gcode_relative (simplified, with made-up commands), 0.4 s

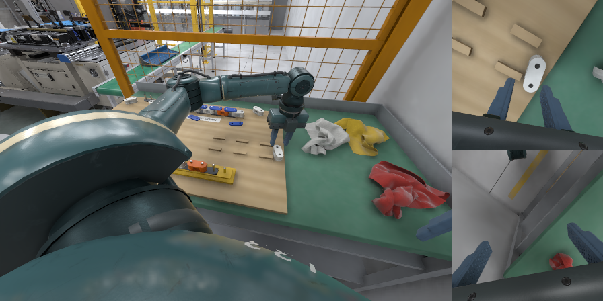R 394 -134 178, 0 0 -100, 0 100 0, 110. L 502 272 84, -1 1 -100, 80 -60 -2, 38. Base. Head 50 44. Camera 82 63 458, 46 55 -69, 77 -64 0

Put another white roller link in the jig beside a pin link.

T2 G91 G1 X6.4 Y-4.0 Z-8.6 A-0.5 B-0.1 C-2.0 S38.1
